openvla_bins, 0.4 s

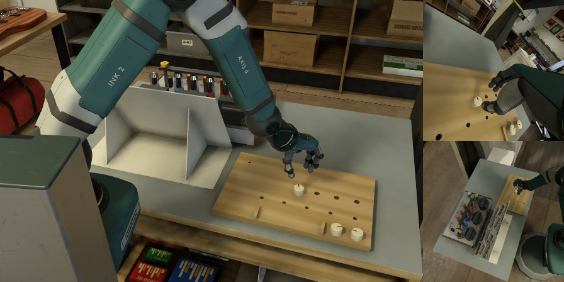R 222 71 1030, 9 79 61, 89 -34 30, 36, tips 15 22 124, 24 72 125, 6 73 125. Base. Camera 767, -3 -81 -59

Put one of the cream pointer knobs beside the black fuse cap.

130 161 152 128 128 128 95 128 128 128 128 128 128 128 128 128 128 128 128
